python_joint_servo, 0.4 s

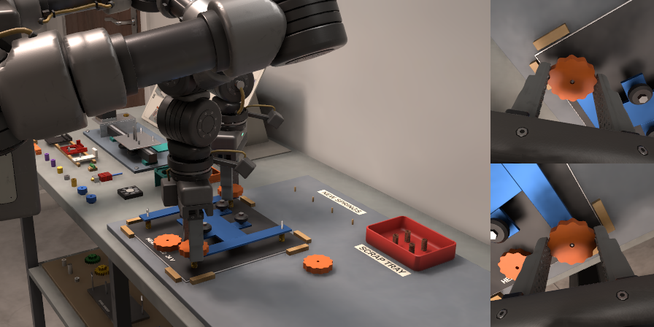R joints 103 11 -113 130 -66 -3 -144, 367 -102 915, 0 0 -100, -18 -98 0, 46. L joints 99 11 -111 97 -69 7 141, 511 91 915, 0 0 -100, -56 -83 0, 46. Torso joints 740. Camera 15 -1104 1456, 38 86 -36, 91 -41 -1
right.servo_j([1.793, 0.183, -1.979, 2.263, -1.150, -0.054, -2.506])
right.gripper.move(0.046)
left.servo_j([1.736, 0.194, -1.941, 1.695, -1.212, 0.116, 2.465])
left.gripper.move(0.046)
torso.move(0.740)

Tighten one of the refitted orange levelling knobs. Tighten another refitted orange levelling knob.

right.servo_j([1.788, 0.188, -1.971, 2.263, -1.156, -0.055, -1.626])
right.gripper.move(0.038)
left.servo_j([1.802, 0.168, -2.054, 1.708, -1.097, 0.167, 1.616])
left.gripper.move(0.036)
